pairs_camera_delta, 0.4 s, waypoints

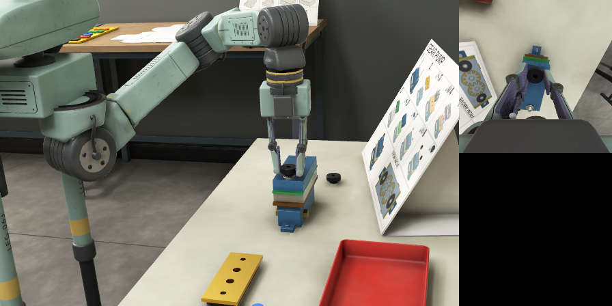R 106 18 1189, 7 94 33, -98 1 19, 28. Base. Camera 1406, -7 -94 -34

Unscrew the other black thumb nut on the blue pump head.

grip=+15 | base forward=+0 left=+0 turn_left=+0.0
